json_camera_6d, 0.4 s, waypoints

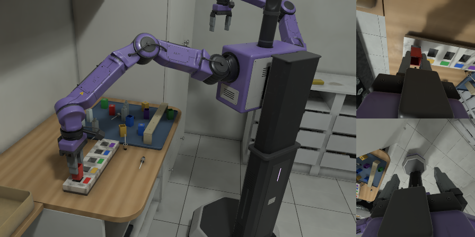R 223 -486 1588, -6 89 46, 84 -20 51, 94. L -342 164 989, -6 89 46, 18 -44 88, 27. Base. Camera 704, 6 -89 -46
{"right": {"position": [0.223, -0.486, 1.588], "rotation": [-0.540, -0.418, 0.730, 0.839, -0.201, 0.506], "gripper": 0.094}, "left": {"position": [-0.342, 0.164, 0.989], "rotation": [-0.982, -0.137, 0.128, 0.176, -0.441, 0.880], "gripper": 0.027}, "base": [0.000, 0.000, 0.000]}

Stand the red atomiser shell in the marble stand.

{"right": {"position": [0.223, -0.486, 1.588], "rotation": [-0.540, -0.418, 0.730, 0.839, -0.201, 0.506], "gripper": 0.094}, "left": {"position": [-0.343, 0.170, 0.993], "rotation": [-0.982, -0.137, 0.128, 0.177, -0.442, 0.880], "gripper": 0.021}, "base": [0.000, 0.000, 0.000]}
